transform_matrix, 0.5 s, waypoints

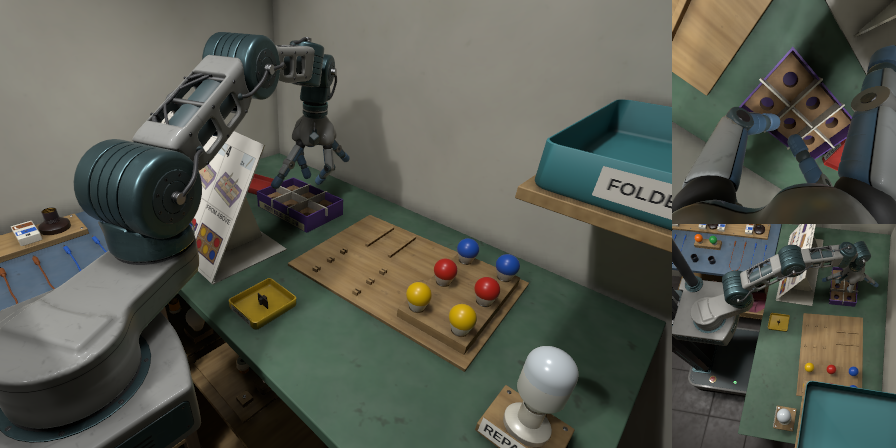R 692 276 109, -1 4 -100, -2 100 4, 23, tips 0 -21 157, 124 0 138, 0 21 157, -124 0 138. Base. Camera 40 -422 533, 63 59 -51, 70 -72 3
matrix: -1.000 -0.017 -0.006 0.692 -0.017 0.999 0.038 0.276 0.005 0.038 -0.999 0.109; gripper: 0.023; thumb: 0.000 -0.021 0.157; index: 0.124 0.000 0.138; middle: 0.000 0.021 0.157; ring: -0.124 0.000 0.138
base: 0.000 0.000 0.000

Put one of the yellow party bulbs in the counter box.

gripper: 0.160; thumb: 0.000 -0.094 0.158; index: 0.094 0.000 0.157; middle: 0.000 0.093 0.157; ring: -0.094 0.000 0.157
